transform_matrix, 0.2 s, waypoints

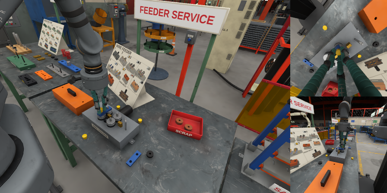R 400 180 939, 1 0 -100, -12 99 0, 19. Base. Camera 178 -286 1385, 60 53 -60, 70 -71 7
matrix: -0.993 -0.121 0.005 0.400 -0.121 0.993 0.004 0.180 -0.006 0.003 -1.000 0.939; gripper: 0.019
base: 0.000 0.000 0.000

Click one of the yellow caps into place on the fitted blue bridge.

matrix: -0.993 -0.122 0.007 0.400 -0.122 0.993 0.004 0.180 -0.008 0.003 -1.000 0.933; gripper: 0.009
